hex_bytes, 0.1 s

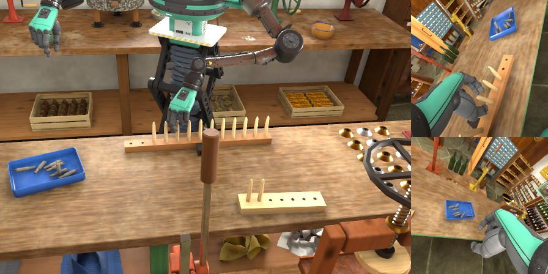R -479 584 1246, 0 100 0, -22 0 -98, 19, tips 15 23 125, 15 70 125, 6 44 74, -10 41 66, -21 39 59. L -54 812 1178, 2 100 2, 49 -3 87, 31, tips 15 -24 124, 24 -70 125, 6 -70 125, -10 -41 66, -21 -39 60. Base. Camera 913, 3 59 81, 100 -6 0

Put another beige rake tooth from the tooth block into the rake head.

800800800800800800D008008008008008008008008008008008008008008008007A67EB7388048037E2AD9800800800800800800800800800800800800800800800800800800
